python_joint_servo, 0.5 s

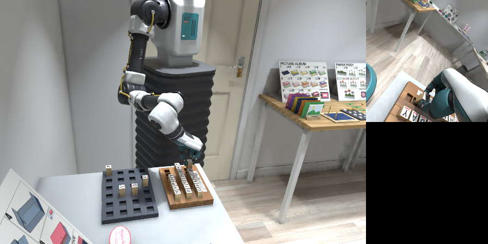R joints 4 16 103 52 -89 -61, 401 -201 54, 1 4 -100, 34 94 4, 5, tips 15 33 124, 16 60 126, 7 45 62, -10 42 56, -22 42 51. Torso joints 460. Base. Camera 1031 -716 578, -73 55 -41, 57 82 7
arm.servo_j([0.078, 0.271, 1.795, 0.902, -1.554, -1.068])
arm.gripper.move(0.005)
arm.move_thumb(0.015, 0.033, 0.124)
arm.move_index(0.016, 0.060, 0.126)
arm.move_middle(0.007, 0.045, 0.062)
arm.move_ring(-0.010, 0.042, 0.056)
arm.move_little(-0.022, 0.042, 0.051)
torso.move(0.460)
base.move(0.000, 0.000, 0.000)

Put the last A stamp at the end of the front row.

arm.servo_j([0.072, 0.268, 1.791, 0.898, -1.546, -1.075])
arm.gripper.move(0.000)
arm.move_thumb(0.016, 0.045, 0.121)
arm.move_index(0.017, 0.049, 0.122)
arm.move_ring(-0.010, 0.041, 0.057)
arm.move_little(-0.021, 0.041, 0.051)
